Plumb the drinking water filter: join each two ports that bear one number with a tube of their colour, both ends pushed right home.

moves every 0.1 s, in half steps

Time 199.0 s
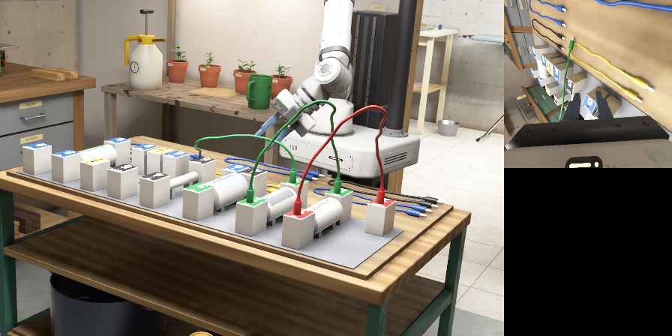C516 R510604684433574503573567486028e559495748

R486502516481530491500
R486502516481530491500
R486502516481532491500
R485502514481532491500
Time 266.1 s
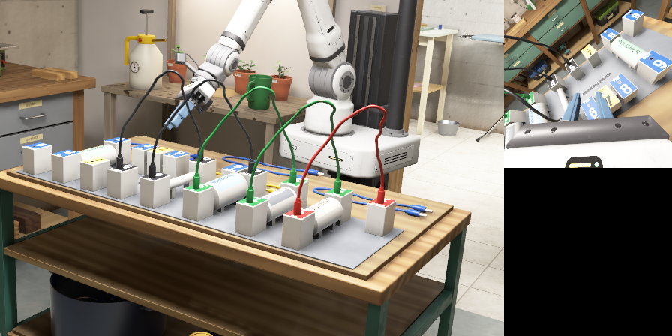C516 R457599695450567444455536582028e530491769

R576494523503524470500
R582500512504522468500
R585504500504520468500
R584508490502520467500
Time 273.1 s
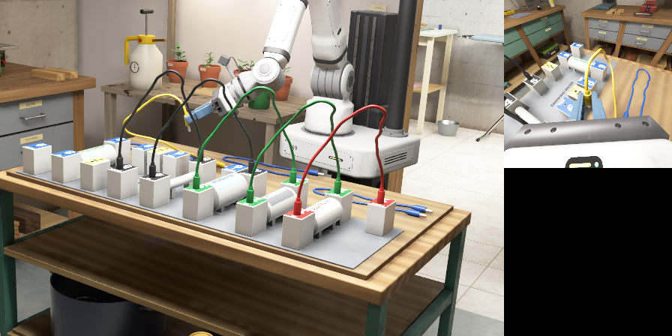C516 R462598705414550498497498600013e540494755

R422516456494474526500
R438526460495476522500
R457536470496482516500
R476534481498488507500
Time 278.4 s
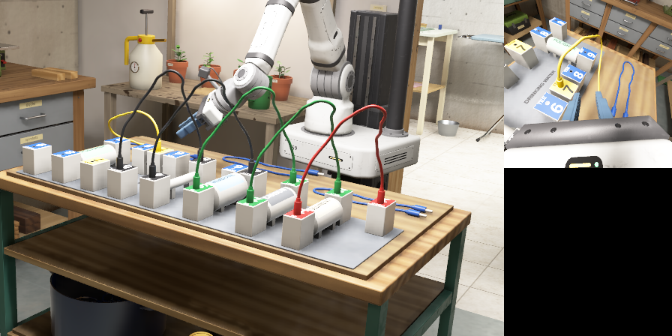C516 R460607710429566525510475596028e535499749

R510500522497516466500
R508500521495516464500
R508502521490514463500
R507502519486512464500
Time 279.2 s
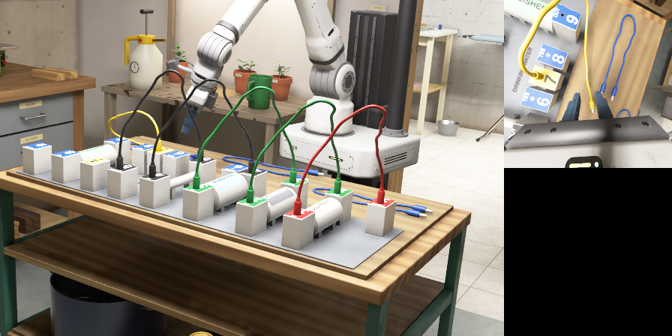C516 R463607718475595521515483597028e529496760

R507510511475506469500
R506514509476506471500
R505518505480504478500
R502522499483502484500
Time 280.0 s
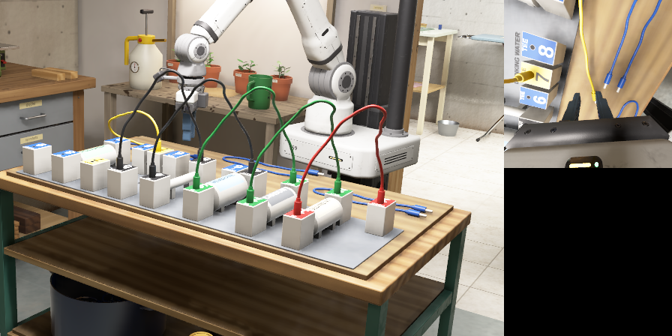C516 R465613719500600501518500598028e522497765

hold
hold
R507506502499498496500
R513516503500494492500
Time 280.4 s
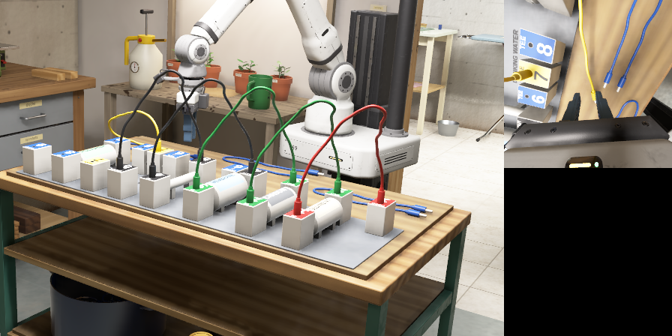C516 R466614720502600500517499598028e522497765

R526534506497490482500
R537546507497486474500
R537552509497486474500
R531552506497488480500
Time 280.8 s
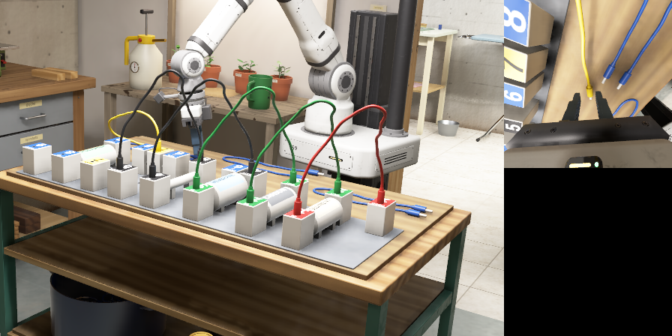C516 R473624721518598500508499600028e516501762

R520548505497494488500
R507542502
R501528502
R500516500
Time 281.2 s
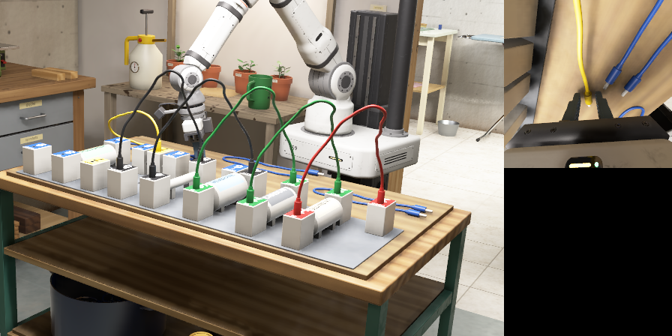C516 R474632722521598499506500600028e512505760

R500506500
hold
hold
R500500500500500500472
hold
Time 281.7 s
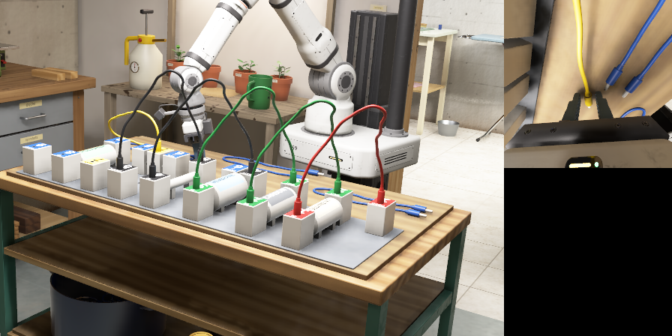C516 R474633722521598499506500600027e512506759

hold
hold
hold
hold
R500496500
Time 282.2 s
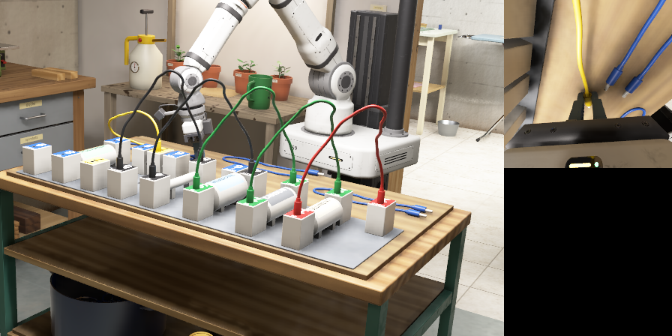C516 R474633722521598499506500600013e512506759

R500490500
R500476500501498502500
R498460501500496508500
R493448498498492515500
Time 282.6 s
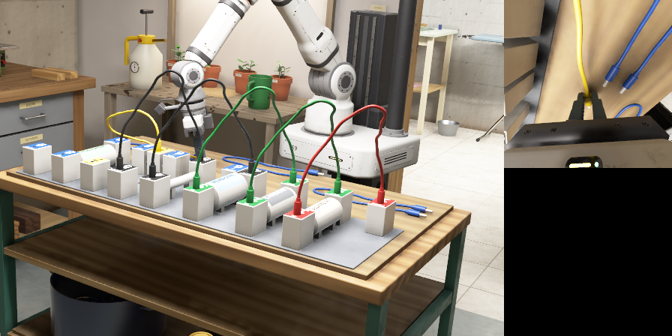C516 R474628721519598499505500600013e514503761

R488444495498488523500
R484444494497486530500
R481444491494484533500
R478444487492484533500
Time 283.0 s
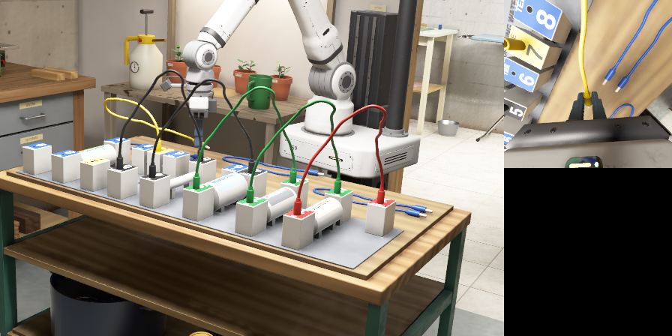C516 R471616720499600497494503600013e525495766

R475446484492484533500
R475446482492484533500
R472444479490484534500
R469442477490484532500
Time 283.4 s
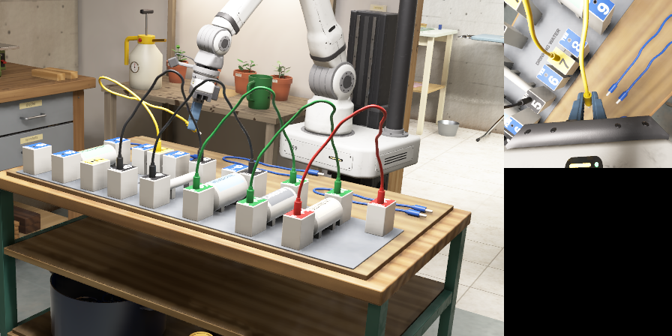C516 R465604716476596489481507598013e533490771

R469442475490482532500
R466442472488482532500
R465442470488482532500
R462442466487482530500
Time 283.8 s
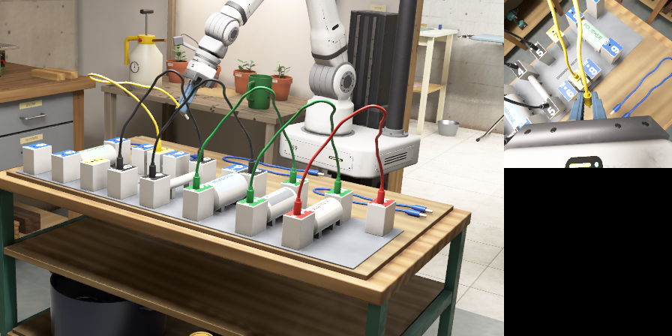C516 R458592710457587477467509594013e539487776

R457444464487482530500
R452446461485482529500
R451448455485480529500
R446452450487478528500
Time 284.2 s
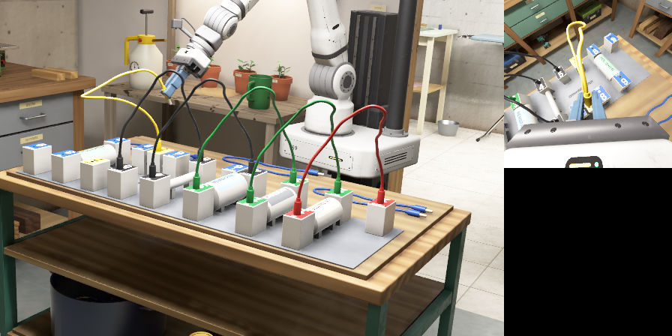C516 R448581701444573461452510587013e539486776

R443460447486476526500
R435468443486476526500
R435480441488474524500
R434494439489472520500
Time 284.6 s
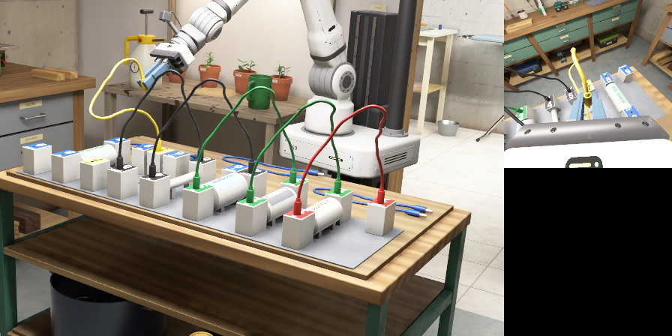C516 R436574689440558445436507576013e531490772

R434510437490468517500
R436526436491466515500
R441542439491466513500
R446554446492464510500
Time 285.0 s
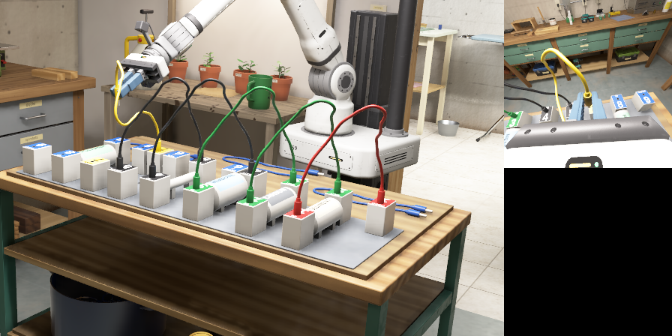C516 R423580675451548428419504558013e516501764

R452564453494464508500
R460572459497464505500
R470576464499464502500
R479574475499468502500
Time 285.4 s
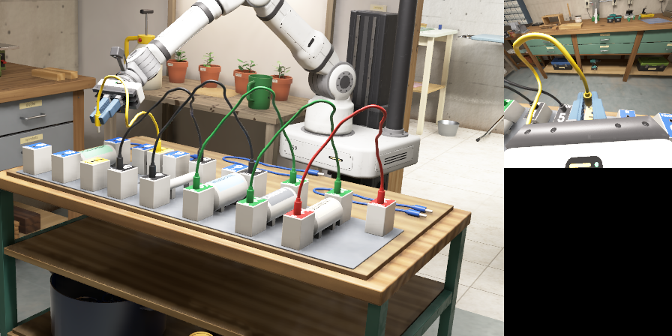C516 R415594666470545416406502534013e499518757

R488568485499476502500
R494552493500484500500
R499528498
R500510500500498500500
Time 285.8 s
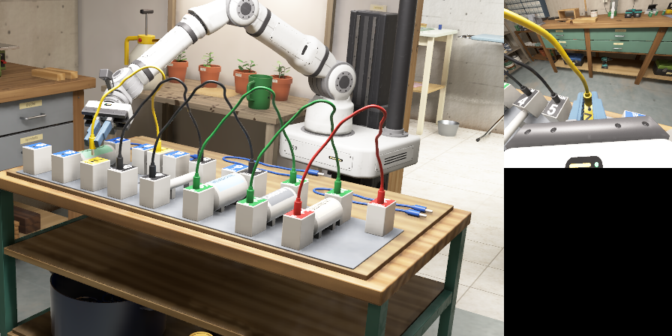C516 R413606663481544412402501522013e491529755

hold
R500500500
hold
hold
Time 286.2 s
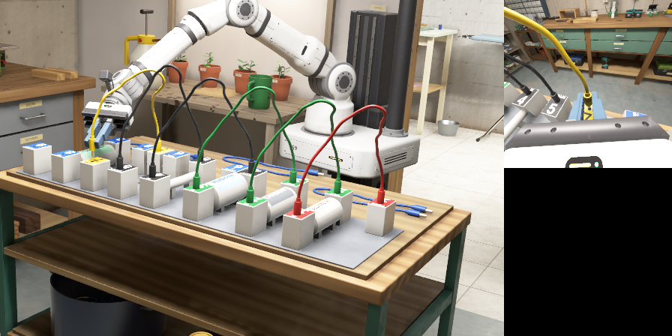C516 R413606663481544412402501521013e491529755

hold
hold
hold
hold
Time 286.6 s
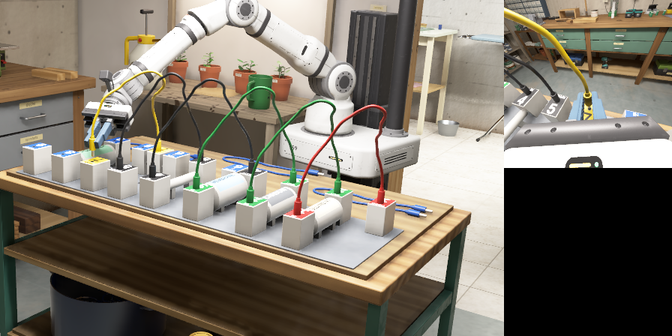C516 R413606663481544412402501521013e491529755

hold
hold
R499504498
R499510496499500502500
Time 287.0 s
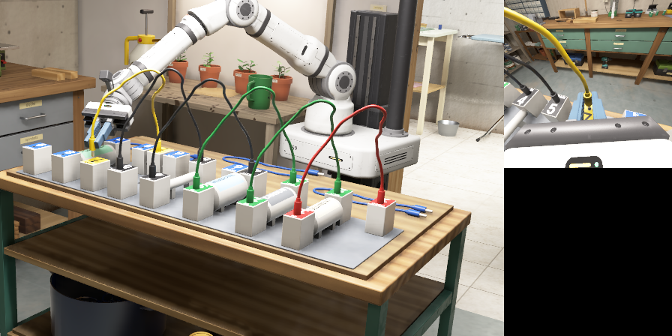C516 R413606663481544412402501521013e491530755

R499516498
R502520499
R500522500
R500522500
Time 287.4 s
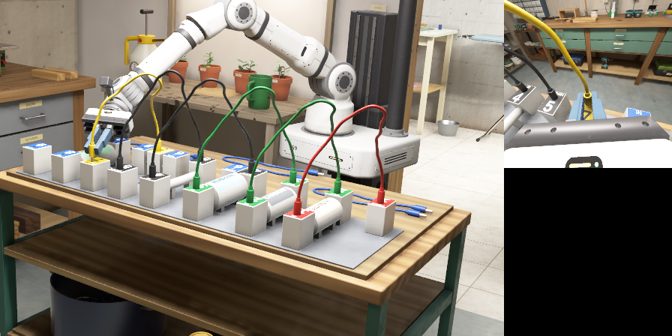C516 R413610663481543412402500521013e490532754

R501528502504500499500
R501540502507500496500
R501544502511500495500
R501554502514500496500
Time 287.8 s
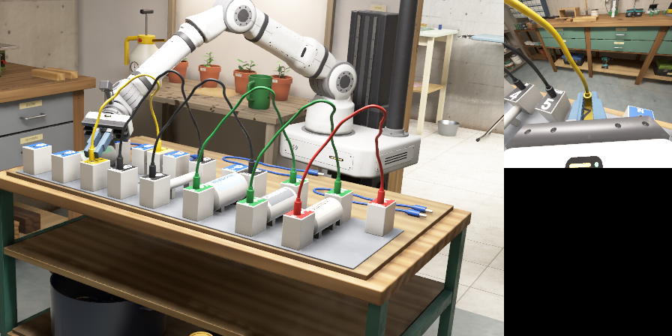C516 R413612663481544412402500521013e489534753

R501554502
R501542504
R501522502505502497500
R501500502499502498500
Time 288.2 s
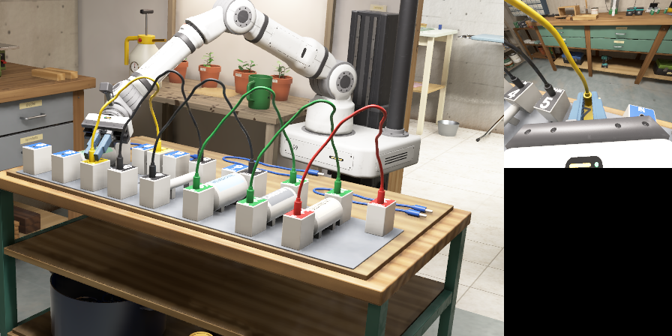C516 R413613663481544412402500521013e489534753

R501494502498500499500
hold
hold
hold
hold
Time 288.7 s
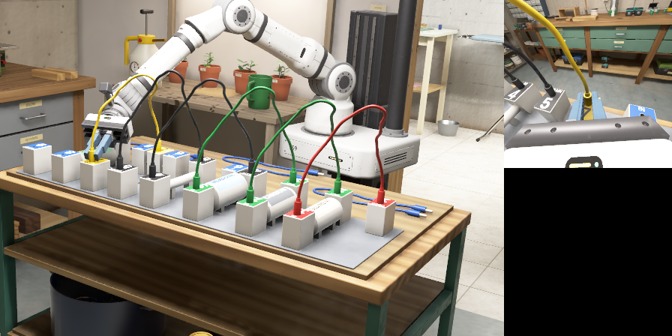C516 R413613663481544412402501521013e489533754

R500494500500500500515
hold
hold
hold
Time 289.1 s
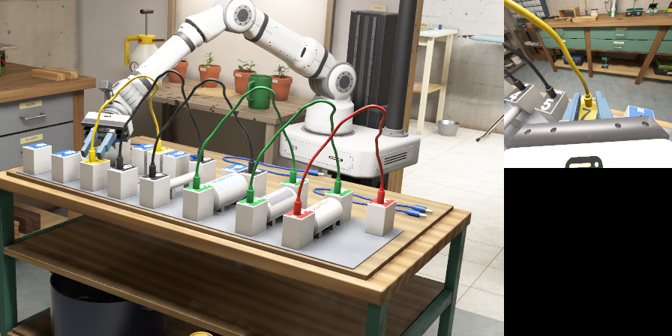C516 R413612663481544412402501521028e489533754

R501502502
R502498508
R505492517
R509482535500504500500
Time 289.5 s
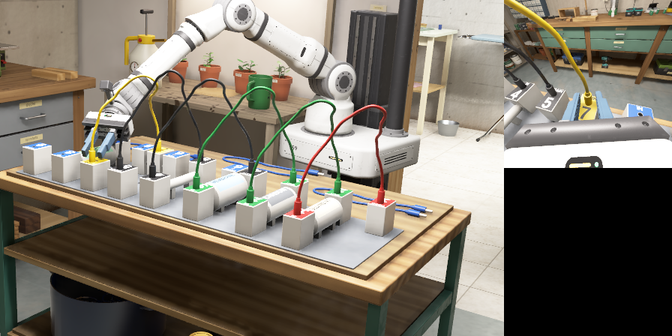C516 R413612664481544412402501521028e490532755

R511472551499508496500
R512468561500516492500
R512470561499524488500
R516472560500530484500
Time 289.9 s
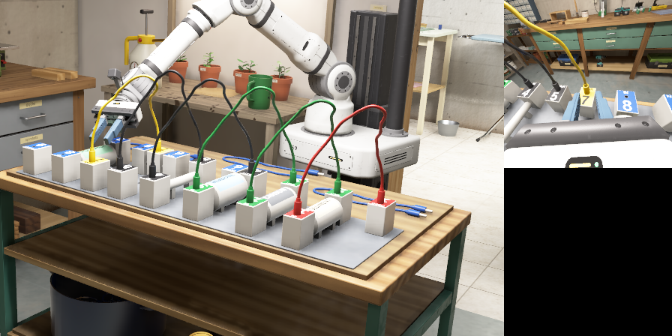C516 R415607675475544414405505530028e495521761

R520474561499534482500
R524474560500534484500
R528476559500534484500
R532476560499534482500
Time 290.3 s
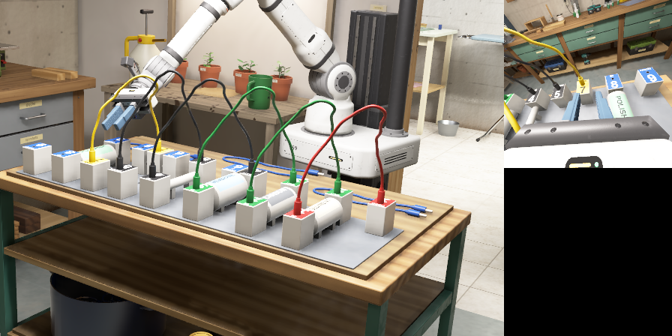C516 R420600689459548423418518555028e504508767

R538478558501532481500
R546480556501532481500
R554480554499532480500
R563484550499532480500
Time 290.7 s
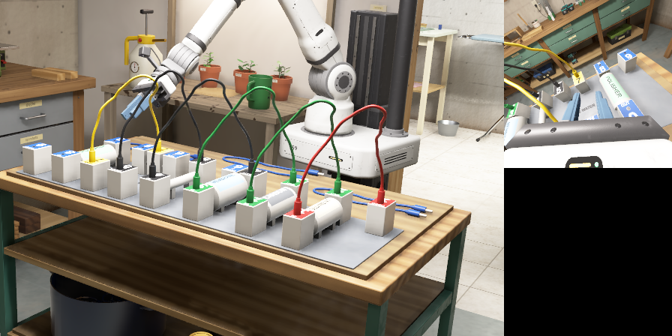C516 R428596700450554433434527570028e517497772

R568486546501532479500
R577490542500530477500
R582494538500528475500
R589498530499528473500
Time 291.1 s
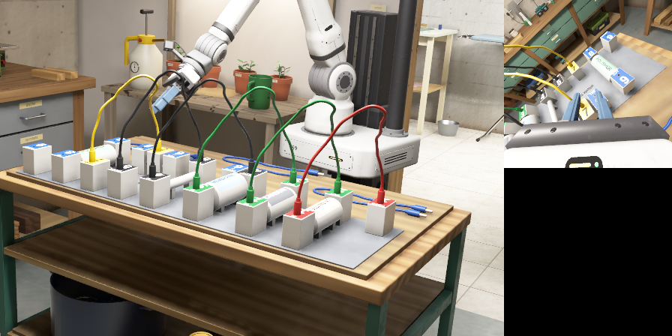C516 R445593711445563446460537584028e532488778

R593502523499526471500
R600506517499524471500
R601510513498522469500
R603514506500520467500
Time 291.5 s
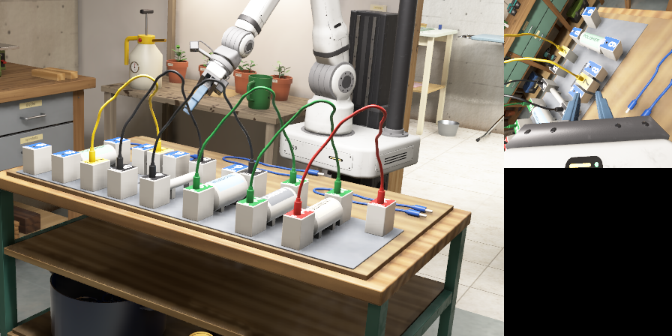C516 R466594716450574455485544589028e545483783

R601518500500520467500
R602520494499518465500
R599522491499516465500
R598524487499514463500
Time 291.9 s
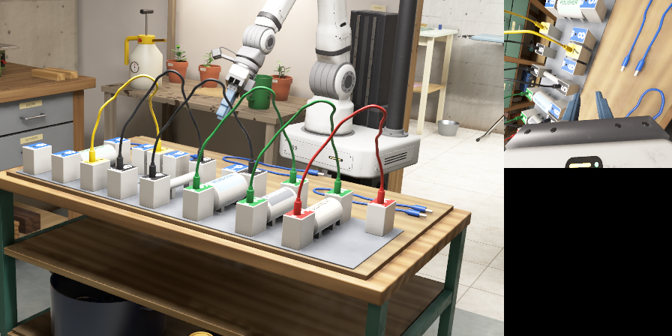C516 R487598716464585461509544589028e553482787

R593524486499512465500
R591526484501512465500
R587526483502512462500
R582526481504512462500
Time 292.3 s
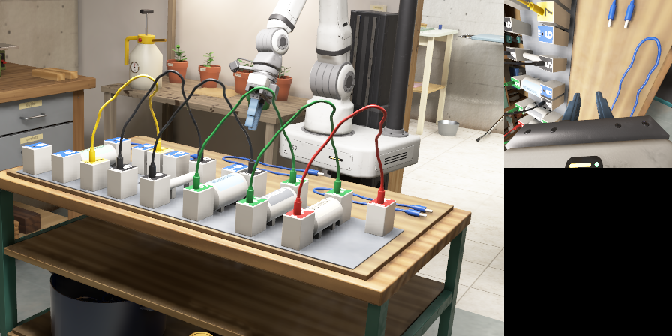C516 R507604714483592465529539588028e554482786

R578528482505512464500
R574530483505512464500
R572530481505512464500
R565532481507512463500
